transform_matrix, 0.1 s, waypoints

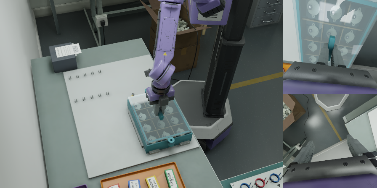R 330 -75 273, 0 0 -100, 0 100 0, 94. L 259 611 90, 0 0 -100, -93 -36 0, 14. Base. Camera 295 1407 1036, 3 -68 -73, -100 -5 1
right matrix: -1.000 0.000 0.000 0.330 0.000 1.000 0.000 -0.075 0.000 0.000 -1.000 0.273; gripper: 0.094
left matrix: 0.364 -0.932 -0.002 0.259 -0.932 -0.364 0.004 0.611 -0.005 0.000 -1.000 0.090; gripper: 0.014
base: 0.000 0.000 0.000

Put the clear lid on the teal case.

right matrix: -1.000 0.000 0.000 0.330 0.000 1.000 0.000 -0.075 0.000 0.000 -1.000 0.274
left matrix: 0.364 -0.931 -0.002 0.260 -0.931 -0.364 0.004 0.612 -0.005 0.000 -1.000 0.081; gripper: 0.000
